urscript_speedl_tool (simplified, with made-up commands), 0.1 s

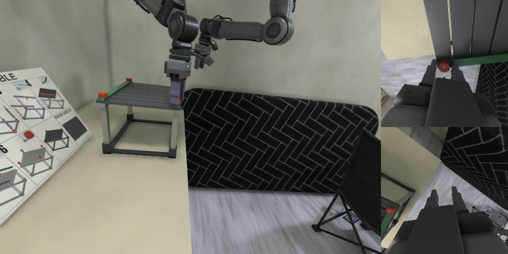R 60 78 1065, -8 98 20, 67 -10 74, 36. L -28 151 561, 0 100 0, 26 0 97, 39. Base. Camera 381, 5 40 91, 99 -12 0

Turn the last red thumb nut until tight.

right: speedl(in_tool([0.000, 0.000, 0.000, 0.00, 0.00, 0.00]), a=5)
right: rq_move(157)
left: speedl(in_tool([0.000, 0.000, 0.000, 0.00, 0.00, -0.62]), a=5)
left: rq_move(150)
set_base([0.000, 0.000, 0.00])
